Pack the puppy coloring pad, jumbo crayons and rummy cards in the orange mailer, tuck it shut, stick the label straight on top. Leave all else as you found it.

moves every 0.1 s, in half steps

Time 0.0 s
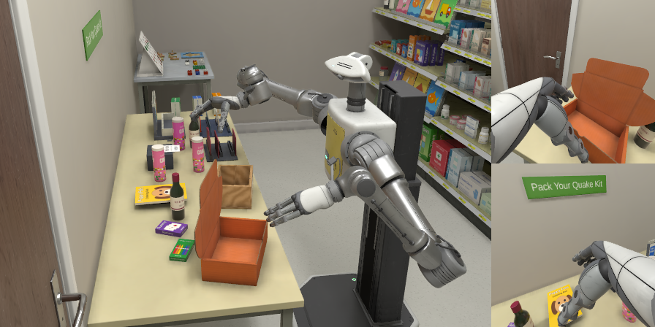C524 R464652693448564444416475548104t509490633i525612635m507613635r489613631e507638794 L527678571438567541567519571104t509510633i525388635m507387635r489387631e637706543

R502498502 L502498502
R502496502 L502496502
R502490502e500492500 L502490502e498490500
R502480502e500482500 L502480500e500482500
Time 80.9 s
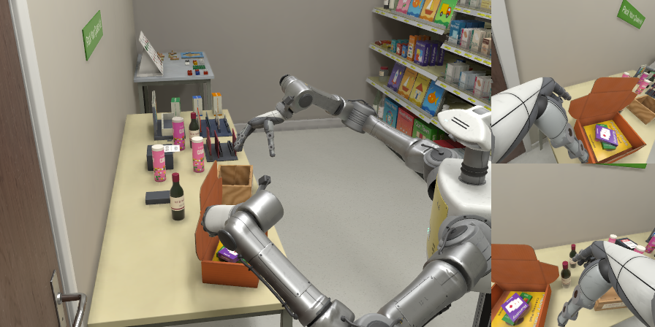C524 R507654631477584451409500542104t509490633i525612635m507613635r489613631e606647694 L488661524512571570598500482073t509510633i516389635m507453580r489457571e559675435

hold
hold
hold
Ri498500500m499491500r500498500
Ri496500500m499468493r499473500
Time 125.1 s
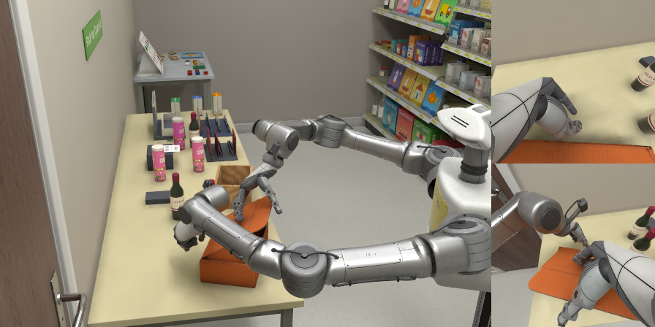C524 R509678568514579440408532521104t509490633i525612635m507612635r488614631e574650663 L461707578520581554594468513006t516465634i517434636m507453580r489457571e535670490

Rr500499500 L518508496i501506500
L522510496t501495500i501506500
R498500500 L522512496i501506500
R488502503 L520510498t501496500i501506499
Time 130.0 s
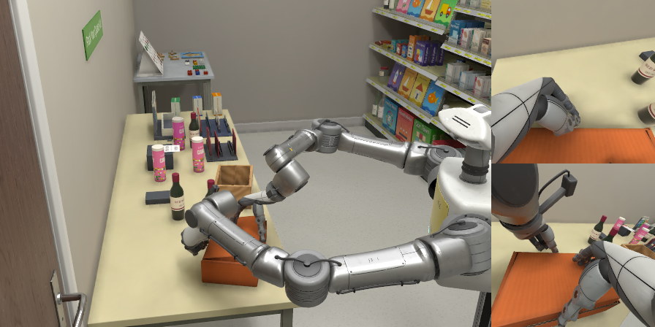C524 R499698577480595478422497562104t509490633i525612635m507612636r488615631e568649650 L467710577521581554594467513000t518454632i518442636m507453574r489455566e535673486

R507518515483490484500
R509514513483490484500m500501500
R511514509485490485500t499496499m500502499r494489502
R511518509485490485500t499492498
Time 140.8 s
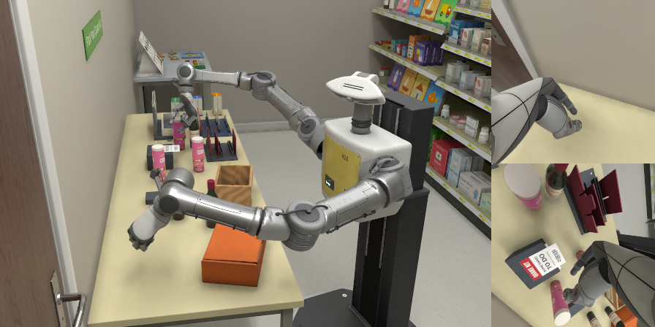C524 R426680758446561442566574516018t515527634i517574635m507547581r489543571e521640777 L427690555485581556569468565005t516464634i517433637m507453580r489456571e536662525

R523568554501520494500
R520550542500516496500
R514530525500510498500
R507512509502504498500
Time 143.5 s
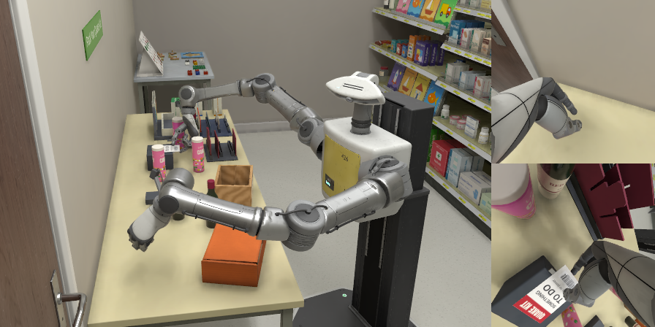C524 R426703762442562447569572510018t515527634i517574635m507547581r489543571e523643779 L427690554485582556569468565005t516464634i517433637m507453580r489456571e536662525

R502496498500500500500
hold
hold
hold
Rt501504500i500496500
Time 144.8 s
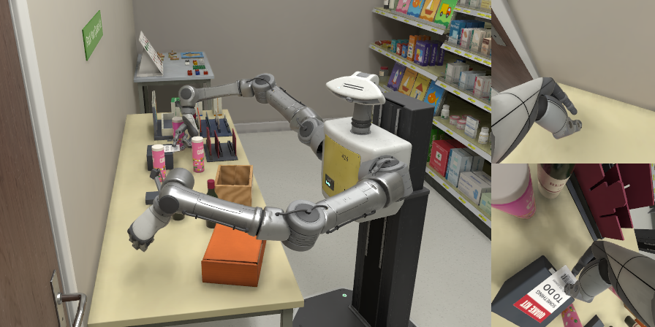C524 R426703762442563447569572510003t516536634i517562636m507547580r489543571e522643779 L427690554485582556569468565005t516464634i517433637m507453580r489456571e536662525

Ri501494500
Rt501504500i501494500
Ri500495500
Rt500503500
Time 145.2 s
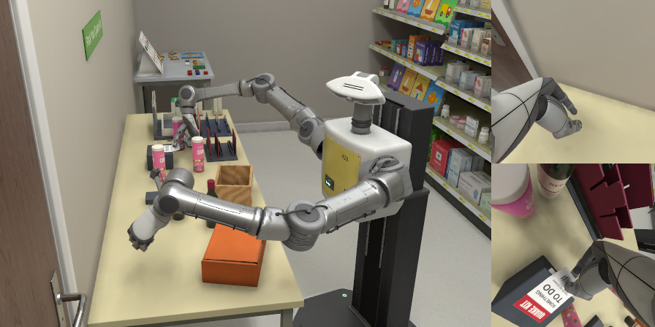C524 R426703762442562447569572510000t517538634i518558636m507547580r489543571e523643779 L427690554485582556569468565005t516464634i517433637m507453580r489456571e536662525

Rt500502499i501495498
Rt500507497i501492497m500500497r500500498
Rt501509497i502492497r500500497
Rt501511497i501495498m500500496
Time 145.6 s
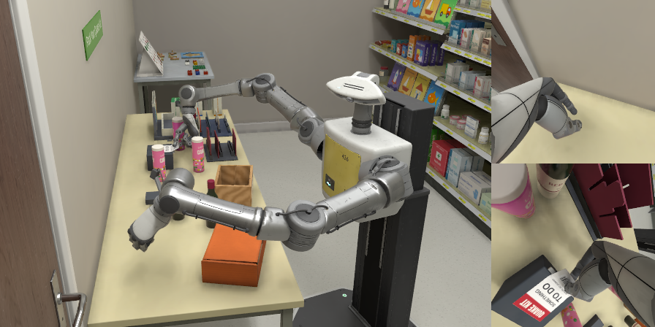C524 R426703761442562447569572510000t516537634i519551634m507547578r489543569e523643779 L427690554485581556569468565005t516464634i517433637m507453580r489456571e536662525

Rt501510498i500498499m500500497r500500497
Rm500500497r500500497
Rt501510497m500500497r500500497
Rm500500497r500501497
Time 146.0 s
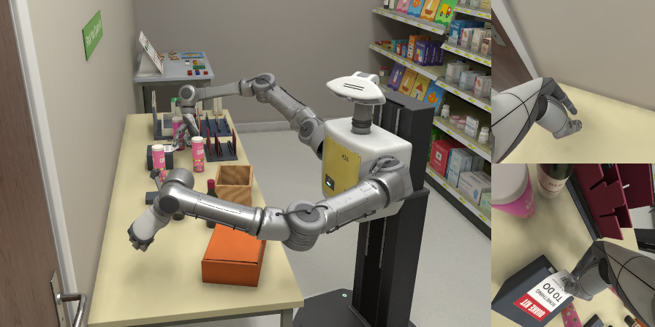C524 R426703761442562447568572510000t516537634i519551634m507547574r489543565e523643779 L427690554485581556569468565005t516464634i517433637m507453580r489456571e536662525

R506492501m500500497r500501497
R510478503
R516462504m500500497r500501497
R520448502t502510497i500501500m500500497
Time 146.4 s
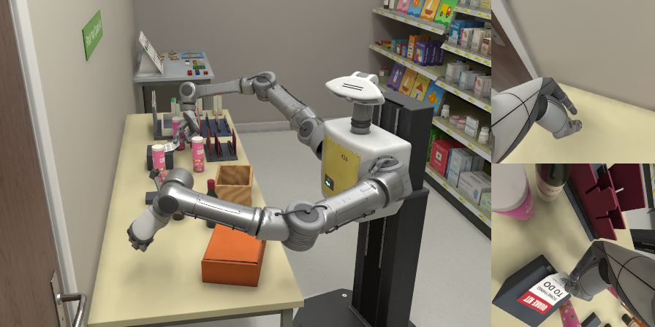C524 R427698762442562447569572510000t517538634i519550634m507547571r489545562e524641779 L427690555485582556569468565005t516464634i517433637m507453580r489456571e536662525

R516436500t502507499i500503501m500501498r500501499
R510430499t501505499m500501501r500501501
R506426501m500500502r500500502
R506424501m500500503r500499503
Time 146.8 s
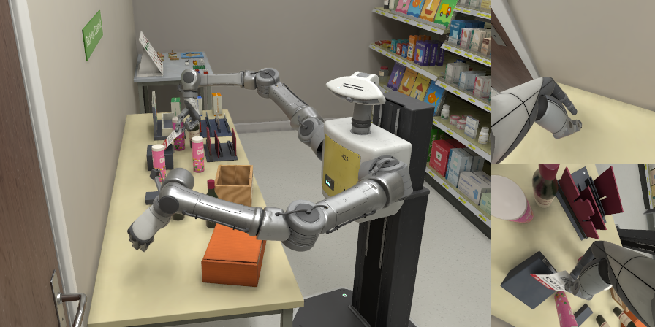C524 R429684762442563447569572510000t517539634i519552635m507548571r489545563e526637779 L427690554485581556569468565005t516464634i517433637m507453580r489456571e536662525

R508420499500500502500t501505498
R512418499499500506500t501507498i499500500r500500501
R516416502497500510500t501504499i499501500
R520414502497500514500
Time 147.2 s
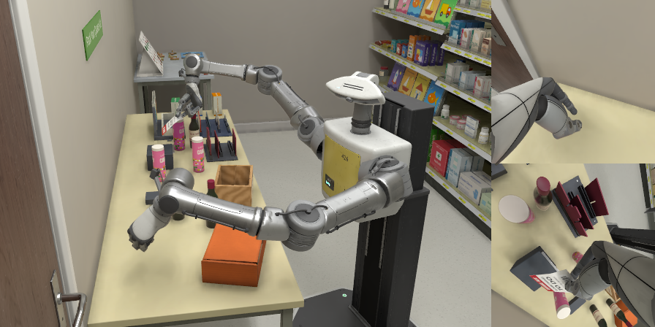C524 R431667763439559447565575509000t517540634i518553635m507548572r489545564e528634779 L427690554485582556569468565005t516464634i517433637m507453580r489456571e536662525

R520428502499500514500m500500501r500500501
R518446500499498512500
R512470499
R506488499
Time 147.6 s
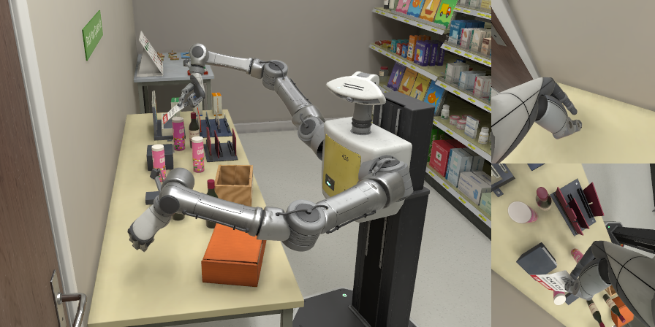C524 R433657763436555446560579509000t517540634i518553635m507548573r489545565e533629779 L427690554485581556569468565005t516464634i517433637m507453580r489456571e536662525

R502496500500500502500
hold
hold
R506498499
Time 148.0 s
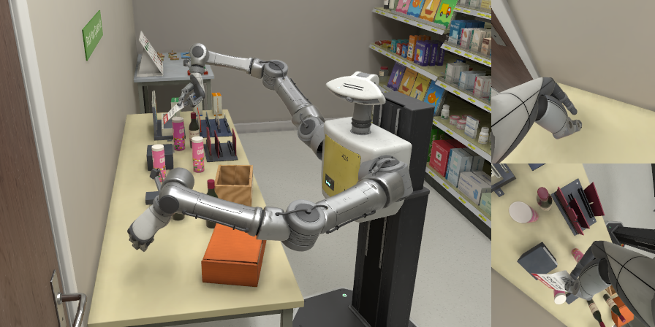C524 R433657763436554446560580509000t517540634i518553635m507548573r489545565e533629779 L427690554485582556569468565005t516464634i517433637m507453580r489456571e536662525

hold
R505496494 L506498499500502500500
R510492481500502500500 L518498500500506500500
R518486464 L536498501498510500500
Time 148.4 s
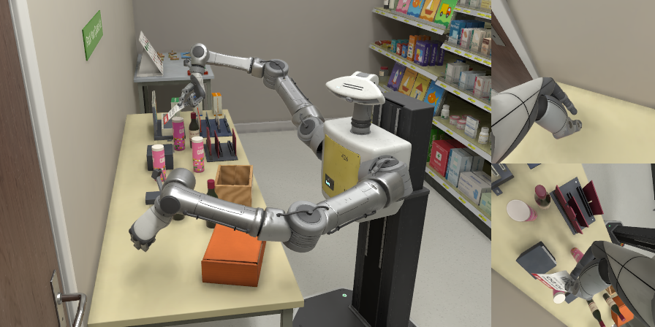C524 R434656760435554447560580508000t517540634i518553635m507548573r489545565e534628779 L429690555487582556570468563005t516464634i517433637m507453580r489456571e537662524

R526476438500502500500 L560496502498518498500
R534468417500504500500e516490502 L580494502498524496500
R537464405500504502500 L592496503498528496500
R538464401498504502500t501505498 L596496505498532496500
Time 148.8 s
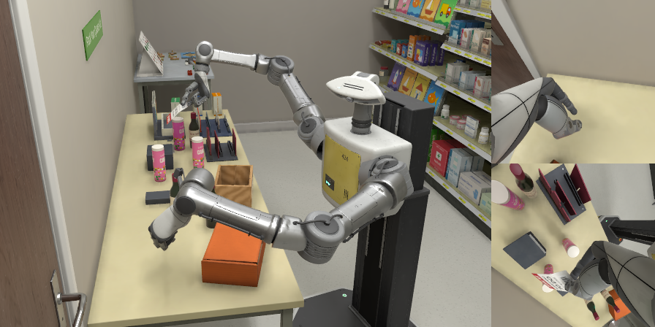C524 R440650743433554449559580507000t517540634i518553635m507548573r489545565e539624779 L446690555498583555579468551005t516464634i517433637m507453580r489456571e546665515

R538468399498504500500t501506498i500499500r500500499 L598496506498534496500
R538472399498504500500t501507498m500500499 L600496506497534494500
R538476397t501508497i500498499m500500498r500501498 L600494506497534494500
R540480395500504500500i501496498m500500497r500501498 L598494507498532496500
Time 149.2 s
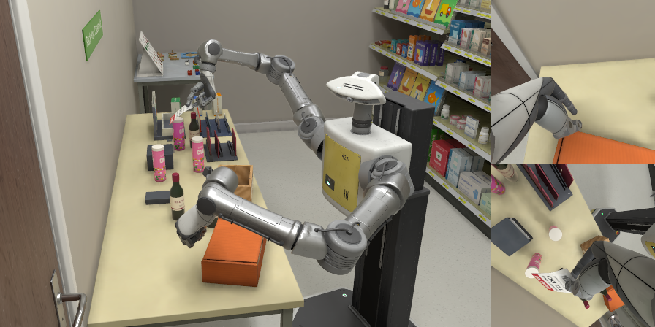C524 R447645722432554451559580505000t517541633i518554635m507548572r489545564e539624779 L467689557513585552588467533005t516464634i517433637m507453580r489456571e558666506

R540486395500504500500i501495498m500500497r500501497 L592496507498530496500
R540490395498504500500t501507498i501494498m500500497 L580496504498526496500
R540494395498502500500m500501498 L558496504498520496500
R538498395498504500500m500501498r500500499e400556470 L538498502500514496500
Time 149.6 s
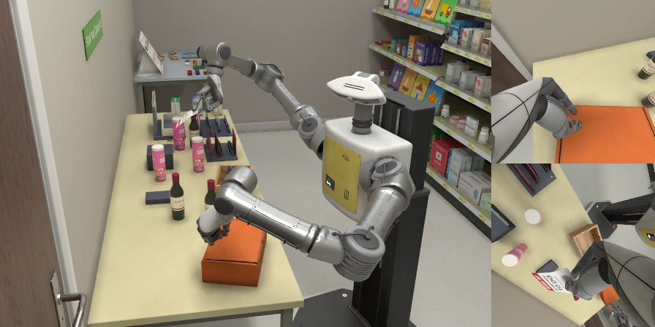C524 R455644701430553453559580503000t517542633i518554635m507548569r489546561e526631777 L482689557522585547592466519005t516464634i517433637m507453580r489456571e567667501

R536498395498504500500 L518498502
R538498395500504502500
R540498395500504500500
R542498396500504500500
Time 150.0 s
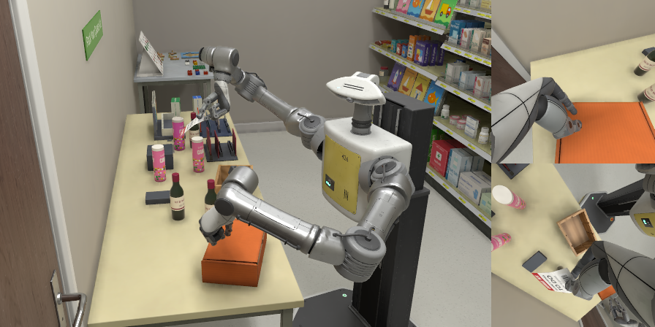C524 R462644679428553456559581501000t517542633i518554635m507549568r489546561e506639767 L483689557524585547592465517005t516464634i517433637m507453580r489456571e567667501

R540498395498504500500t501506498i501495498
R540498395498504500500
R540498395t501507498
R540498395500504500500t501506498
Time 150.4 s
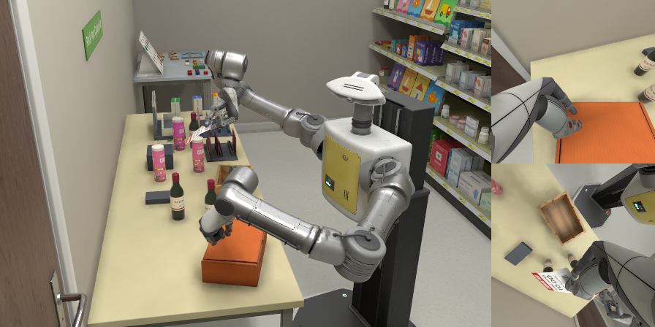C524 R470644657426553458559581499000t517542633i518554635m507549568r489546561e489638748 L483689557524585547592464517005t516464634i517433637m507453580r489456571e567667501

R540498397t501507498i501494498m500500501
R540498397498504502500t501504499i501496499
R540498397498504502500r500500501
R540500397498504500500t501505498i501495498
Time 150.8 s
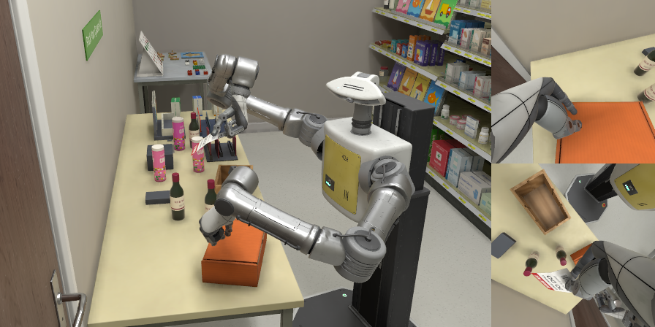C524 R478644635424552461558581497000t517542633i519554635m507549569r489546561e479632725 L483689557524585547592464517005t516464634i517433637m507453580r489456571e567667501

R538506397498504500500t501507498i500494498
R538514399
R538526403498502500500r500500499
R535536407498504500500m500500499
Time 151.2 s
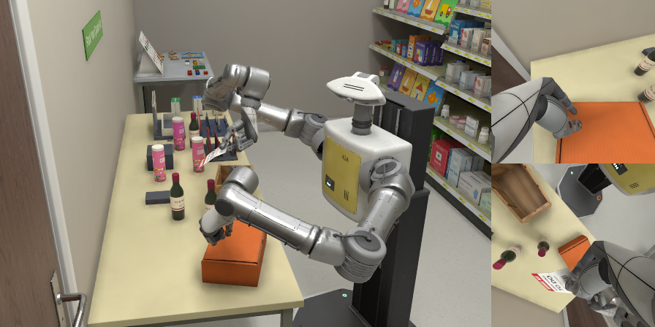C524 R485648614423552464558581495000t517542634i518554635m507549569r489546561e475628702 L483689557524585547592464517005t516464634i517433637m507453580r489456571e567667501

R533548411500504500500t501508498i501493498
R532556417
R530566423498502500500
R527572426
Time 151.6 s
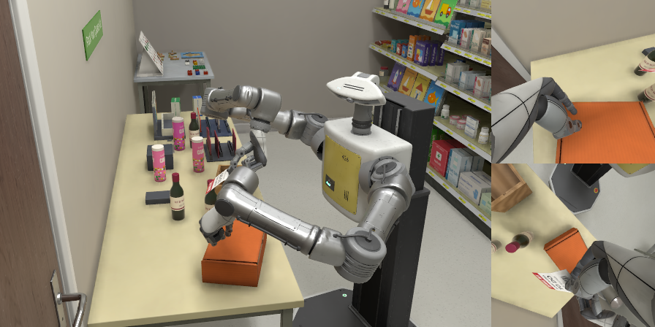C524 R491660596422552466557582493000t517541634i518553635m507549568r489546561e475630682 L483689557524585548592464517005t516464634i517433637m507453580r489456571e568667501

R527576428498502500500
R527574428498504500500
R525570432
R522562442498502500500 L502498502
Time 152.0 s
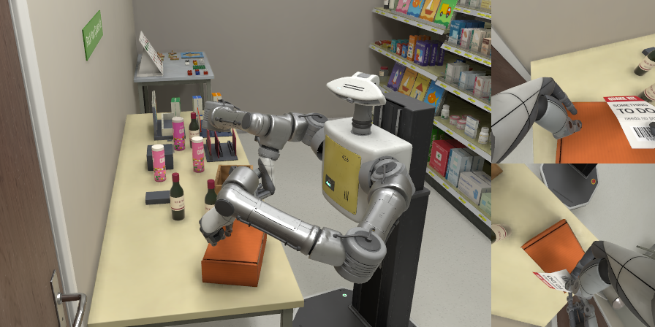C524 R497675580421552468557582491000t517541634i518553635m507549568r489546561e477636665 L483689557524585548592464517005t516464634i517433637m507453580r489456571e568667501

R516546459
R510528475t502510497i501495498r500501500
R503512490t502509497
Rt501505498i501497499m500500501r500500501
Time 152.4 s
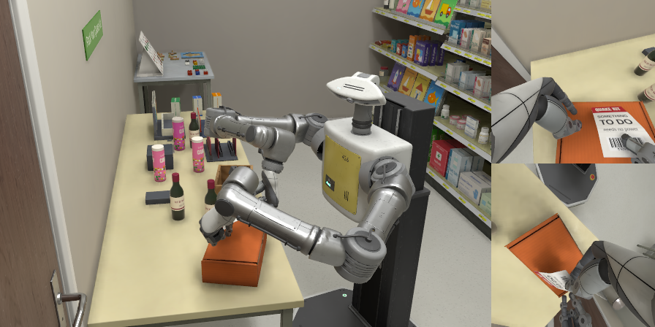C524 R498681575420551468557582491000t517541634i519553635m507549568r489547560e479640659 L483689557524585548592464517005t516464634i517433637m507453580r489456571e567667501

Rt501504499i500498500m500499503r500499502
Rt501505499m500499504r500498503
Rm500499504r500499503
hold
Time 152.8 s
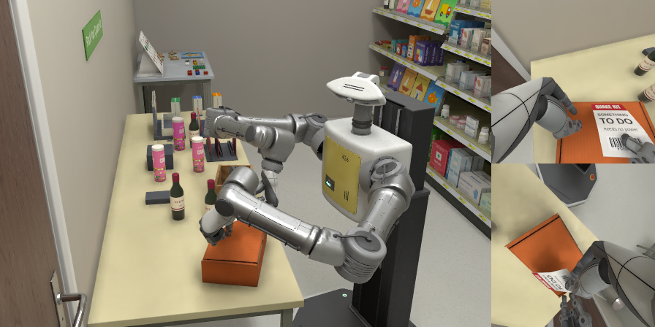C524 R498681575421552468557582491000t517542634i518555635m507548572r489545564e479640659 L483689557524585548592464517005t516464634i517433637m507453580r489456571e568667501

R499500506
R499500508
hold
hold
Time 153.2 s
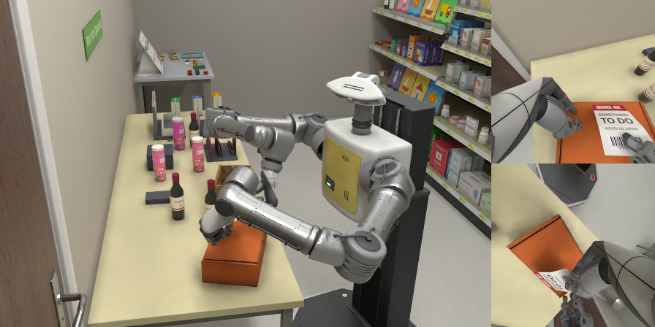C524 R498681576421552468557582491000t517542634i518555635m507547573r489545564e478640660 L483689557524585548592464517005t516464634i517433637m507453580r489456571e568667501

hold
R504510502
R506522505500498500500 L502498504
R506530505 L502500516
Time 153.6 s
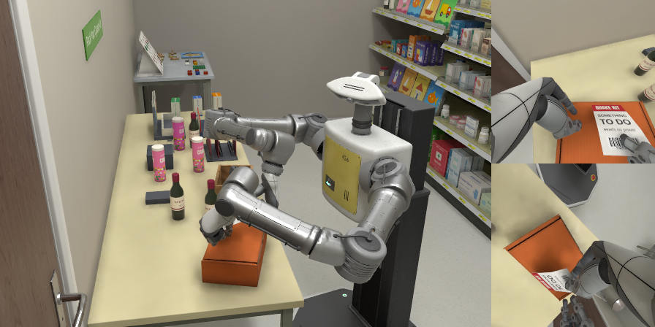C524 R499684576421552467557582491000t517542634i518555635m507547573r489545564e478641660 L483689557524585548592464517005t516464634i517433637m507453580r489456571e568667501

R504530504498496502500 L505502531
R510532503499498506500 L507502547
R516534502501500512500 L509502557498500500500
R522536500502500516500 L510504559
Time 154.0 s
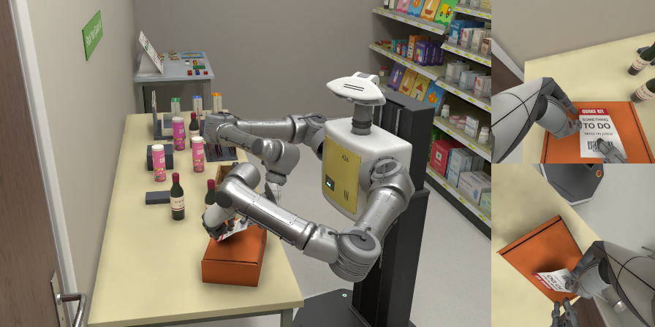C524 R501691576418547467552585492000t517542634i518555635m507547573r489545564e478644658 L484690567524585547592465517005t516464634i517433637m507453580r489456571e565667502

R522536500502500518500 L511506557
R518532500502500516500 L509508553
R514526501503500514500 L508512545
R508514503 L503518528
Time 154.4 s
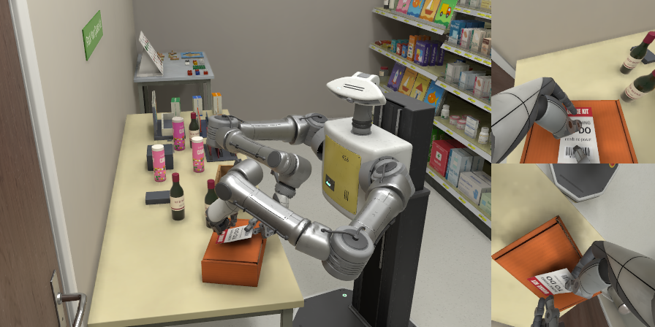C524 R504698575413538468542591494000t517542634i518555635m507547573r489545564e481645651 L486693576524585547592465517005t516464634i517433637m507453580r489456571e561668504

L503526514
L502528504
L502528502
L502524502
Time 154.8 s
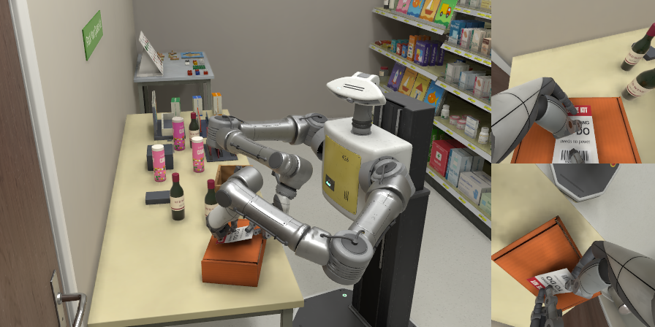C524 R504698575413538468542591494000t517542634i518555635m507547573r489545564e482645650 L486699577524585547592464517005t516464634i517433637m507453580r489456571e561671504

L502520502
L502512502
Li499497500
Li499496500
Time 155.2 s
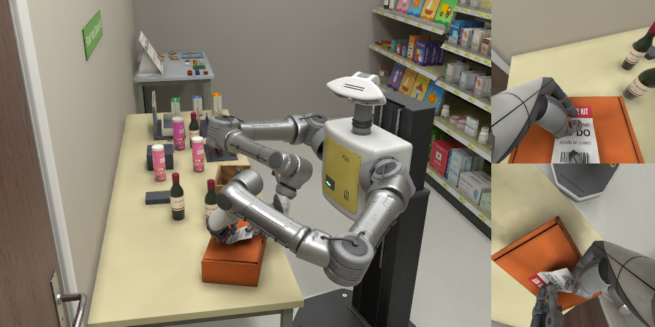C524 R504698576413538468542591494000t517542634i518555635m507547573r489545564e482645651 L486700577524585547592465517002t516464634i518438635m507453580r489456571e562673504

hold
Rt500502499m500500501r500499501 Li499495501
Rt500501500i500499500m500500501r500500501 Li498494501
Rt500499500i500501500m500500499r500501500
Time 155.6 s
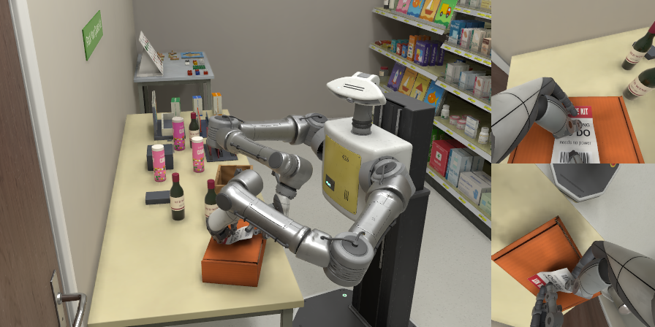C524 R504698576413538468542591494000t517541634i518555635m507547573r489545565e482645651 L486700577524585547592465517002t516464634i517438634m507453580r489456571e562673504

Rm500500499r500501499 Li498493502
Rt500499500i500501500
Rt500499500i500502500 Li498493502
Rt499497500i499504500 Li498492502
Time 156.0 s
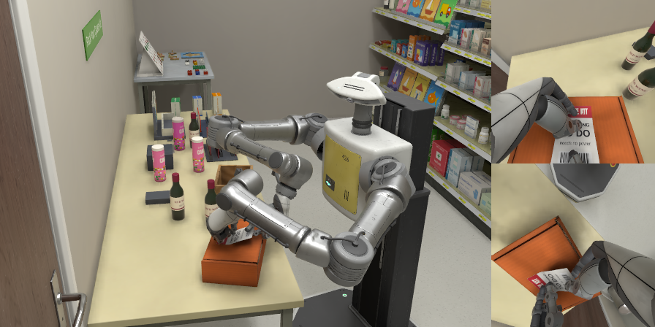C524 R504698576413538468542591494000t517540634i518557636m507547572r489546564e482645651 L486700577524585547592465517002t516464634i517437635m507453580r489456571e562673504

Rt499493500i499511500m500500503r500499502
Rt498491500i498514499m500501503r500498505
Rt499494500i498514499m500501504 Li498491502
Rt500498500i499510499m500500502r500499504 Li498491503
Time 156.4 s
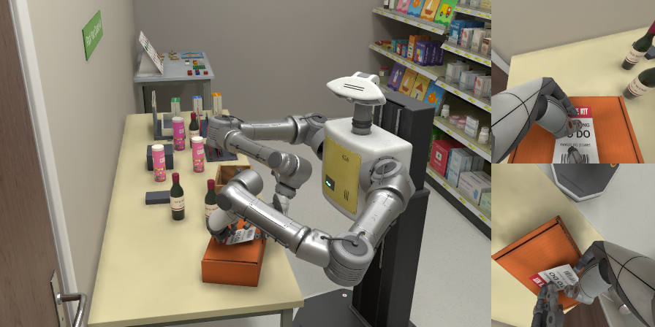C524 R503697576413538468542591494009t515532634i517565634m507548576r489544569e482645651 L486700577524585547592465517002t516464634i517438635m507453580r489456571e562673504

Ri498511500m500500502r500500503 Li498490503
R506502501m500500502 Li498489503
Ri498511502
Ri498511502m500500502 Li498488502
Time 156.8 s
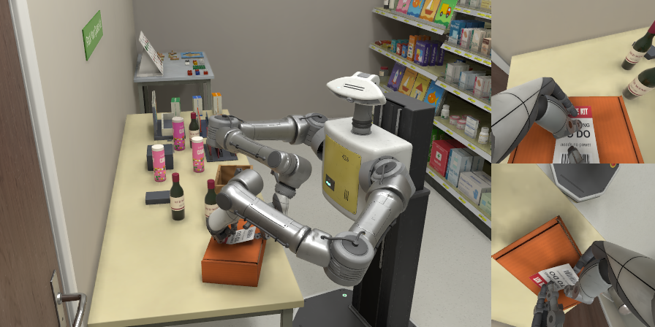C524 R503697576413538468542590494009t516533634i517566633m507548578r489544571e481645651 L486700577524585547592465517002t516464634i517438635m507453580r489456571e562673504

Ri498512503m500499501 Li497487502
R506504501m500499501
R518502498i497512503m500499501 Li497487502
R532498497 Li497486502
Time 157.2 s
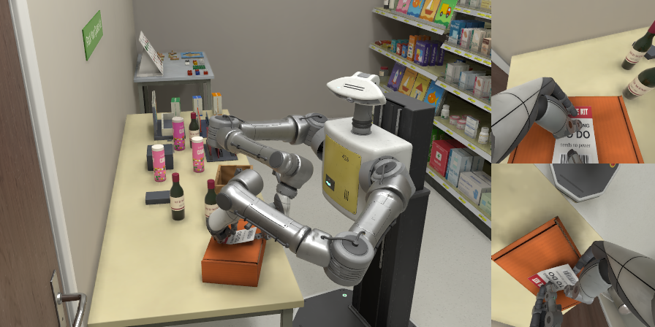C524 R505697575413538468542590494009t516533634i516568635m507547580r489544571e482645650 L486700577524585547592465517002t516464634i517438635m507453580r489456571e562673504

R548490503
R551480511i498510501 Li497485503
R549462531i499504500
R546448549i500496500e508458503 Li497485503
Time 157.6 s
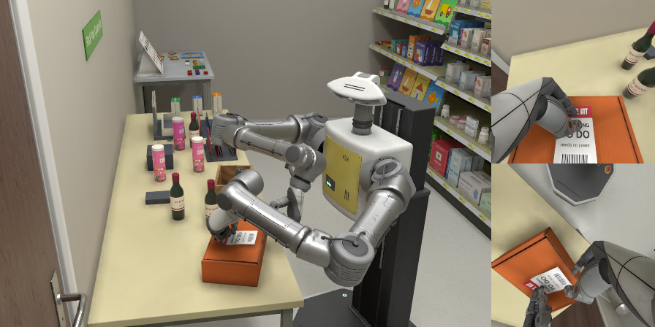C524 R515692579413538467542591494014t516533634i515578636m507547580r489544571e485642646 L486700577524585547592465517003t516464634i517437635m507453580r489456571e562673504

R543442556i501491499e511432513
R541444554i501492499e513426515 L500504502
R532456545 L502494500
R521468532 L506486501i497485502
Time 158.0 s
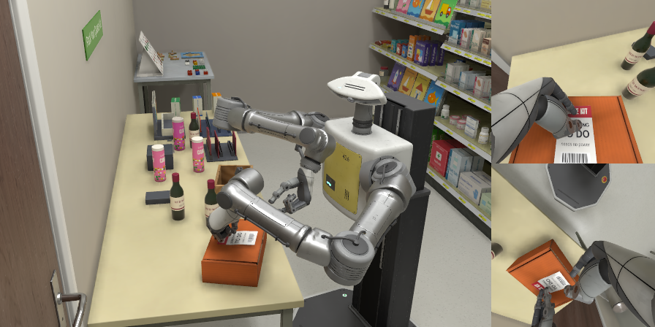C524 R523682589413538467542591494010t516533634i516569636m507547580r489544571e488629648 L487699577524585547592465517006t516464634i516431637m507453580r489456571e562672504

R510484517i500499500 L522484498
L541488496i499494500e525502486
L545498496i500504499
L538508498i501509499
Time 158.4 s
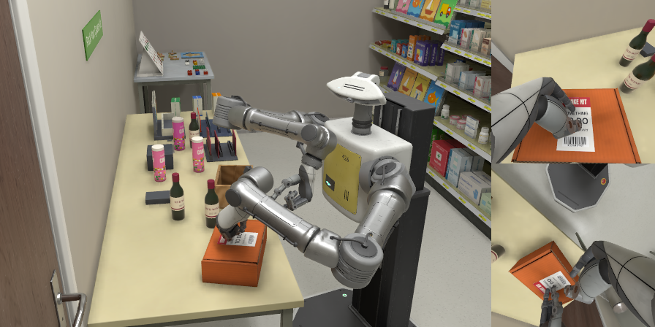C524 R524680590413538468542591494009t516533634i516569636m507547580r489544571e488627648 L494698576524585547592465517009t516464634i515425637m507453580r489456571e566672502

L522516500i502510499
L508518501i501507499
L502514502i500503499
hold
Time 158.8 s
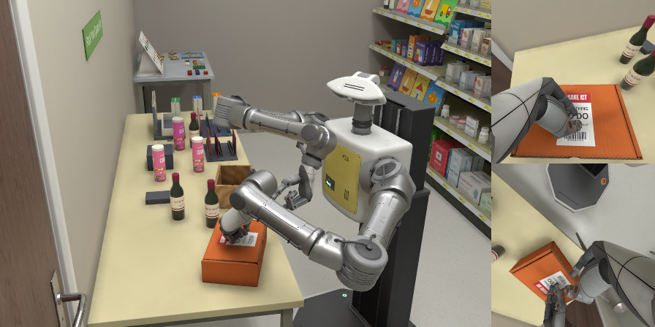C524 R524680590413538468542591494009t516533634i516569636m507547580r489544571e488627648 L495700576523585547592465517003t516464634i517437635m507453580r489456571e569673501

L506496503
R502498502 L510484503i499497501
L524480500
L540484498i500499501
